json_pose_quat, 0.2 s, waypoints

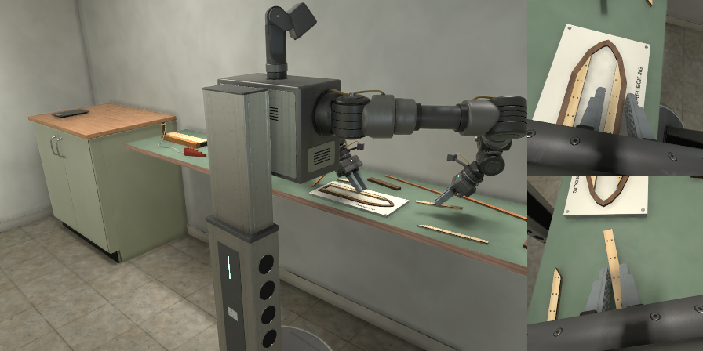R 479 -335 56, -21 61 -77, 95 33 0, 14. L 393 -79 62, 4 -63 -77, -100 -6 0, 28. Base. Camera -844 -924 651, 63 70 -34, 74 -68 -4
{"right": {"position": [0.479, -0.335, 0.056], "rotation": [0.277, -0.545, -0.766, -0.200], "gripper": 0.014}, "left": {"position": [0.393, -0.079, 0.062], "rotation": [0.230, 0.686, -0.645, 0.247], "gripper": 0.028}, "base": [0.000, 0.000, 0.000]}

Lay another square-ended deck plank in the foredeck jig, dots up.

{"right": {"position": [0.458, -0.191, 0.093], "rotation": [0.262, -0.587, -0.738, -0.208], "gripper": 0.011}, "left": {"position": [0.474, 0.024, 0.090], "rotation": [0.232, 0.688, -0.642, 0.248]}}
